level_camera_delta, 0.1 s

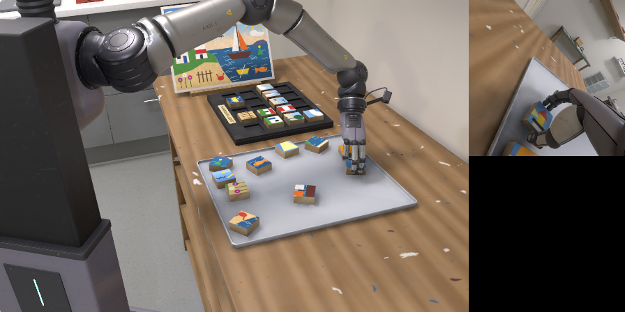R 249 585 944, 0 100 0, -13 0 -99, 50, tips 12 8 104, 20 71 105, 5 71 105, -8 34 55. Base. Camera 610, -3 51 86, 100 5 0

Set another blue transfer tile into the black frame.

R500500500500500500501t500500500i500500500m500500500r500500500
